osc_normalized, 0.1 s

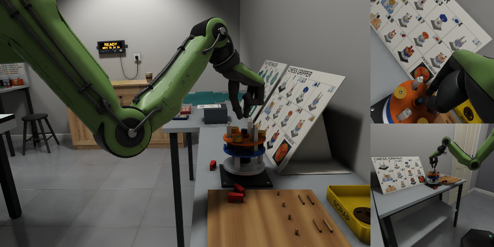R 565 -228 182, 0 0 -100, 96 -26 0, 0, tips 15 34 124, 17 52 126, 6 44 74, -10 40 66. Base. Camera 53 -676 352, 56 78 -27, 80 -59 -5

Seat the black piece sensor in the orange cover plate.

[0.000, 0.000, 0.000, 0.000, 0.000, 0.000, 0.99, 0.000, 0.008, 0.000, 0.000, 0.000, 0.000, 0.000, 0.000, 0.000, 0.000, 0.000, 0.000, 0.000, 0.000, 0.000]
